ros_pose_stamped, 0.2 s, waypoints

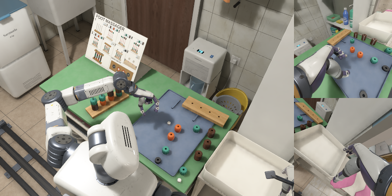R 354 -518 272, 0 0 -100, 100 0 0, 96, tips 15 -12 123, 21 106 124, 4 106 125, -13 107 122, -28 104 102. L 521 103 128, -29 -39 -87, -80 60 0, 50, tips 16 -14 125, 24 -79 126, 6 -79 126, -10 -40 66, -22 -39 60. Base. Camera -203 -269 1186, 57 31 -76, 48 -88 0
right_pose: {position: {x: 0.3543, y: -0.5180, z: 0.2719}, orientation: {x: -0.707, y: -0.707, z: 0.000, w: 0.000}}
right_gripper: {position: 0.0960}
right_thumb: {thumb_x: 0.0149, thumb_y: -0.0120, thumb_z: 0.1231}
right_index: {index_x: 0.0211, index_y: 0.1056, index_z: 0.1242}
right_middle: {middle_x: 0.0039, middle_y: 0.1063, middle_z: 0.1253}
right_ring: {ring_x: -0.0126, ring_y: 0.1067, ring_z: 0.1216}
right_little: {little_x: -0.0281, little_y: 0.1044, little_z: 0.1022}
left_pose: {position: {x: 0.5211, y: 0.1034, z: 0.1276}, orientation: {x: 0.433, y: -0.866, z: 0.111, w: 0.226}}
left_gripper: {position: 0.0498}
left_thumb: {thumb_x: 0.0155, thumb_y: -0.0145, thumb_z: 0.1249}
left_index: {index_x: 0.0239, index_y: -0.0792, index_z: 0.1256}
left_middle: {middle_x: 0.0065, middle_y: -0.0793, middle_z: 0.1259}
left_ring: {ring_x: -0.0098, ring_y: -0.0401, ring_z: 0.0660}
left_little: {little_x: -0.0216, little_y: -0.0388, little_z: 0.0597}
base: {forward: 0.0000, left: 0.0000, turn_left: 0.000}

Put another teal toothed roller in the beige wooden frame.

right_pose: {position: {x: 0.3543, y: -0.5179, z: 0.2719}, orientation: {x: -0.707, y: -0.707, z: 0.000, w: 0.000}}
left_pose: {position: {x: 0.4874, y: 0.0565, z: 0.1134}, orientation: {x: 0.433, y: -0.865, z: 0.112, w: 0.227}}
left_gripper: {position: 0.0502}
left_thumb: {thumb_x: 0.0156, thumb_y: -0.0145, thumb_z: 0.1249}
left_index: {index_x: 0.0240, index_y: -0.0800, index_z: 0.1256}
left_middle: {middle_x: 0.0065, middle_y: -0.0792, middle_z: 0.1260}
left_ring: {ring_x: -0.0099, ring_y: -0.0401, ring_z: 0.0661}
left_little: {little_x: -0.0210, little_y: -0.0388, little_z: 0.0597}
base: {forward: 0.0000, left: 0.0001, turn_left: 0.000}
